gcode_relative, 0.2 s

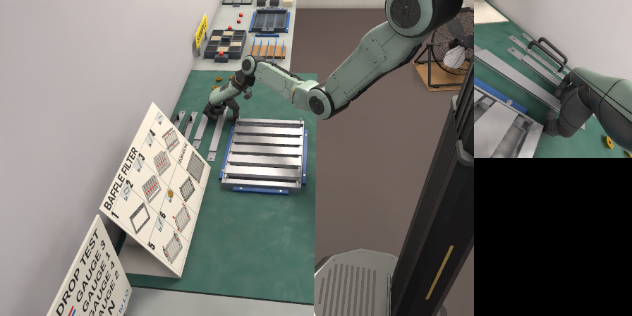R 653 -294 -2, 2 0 -100, 99 13 2, 20, tips 22 29 128, 23 83 130, 8 53 90, -13 49 80. Base. Camera 193 910 976, 24 -70 -67, -96 -27 -6

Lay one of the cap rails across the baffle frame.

G91 G1 X0.0 Y0.0 Z0.0 A0.0 B0.0 C0.0 S13.1
M100 (thumb) 0.3 4.6 -0.2
M100 (index) -0.3 -4.2 0.2
